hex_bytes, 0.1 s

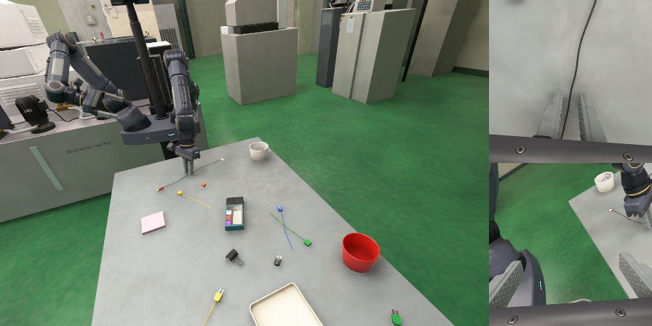R -597 315 1008, 86 45 25, 10 33 -94, 110. L -300 585 860, -12 98 -16, -81 0 59, 18. Base. Camera 601, -4 54 84, 100 8 0

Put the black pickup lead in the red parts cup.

8008008008008008000008047FC81B8057FA7E4D61800800800
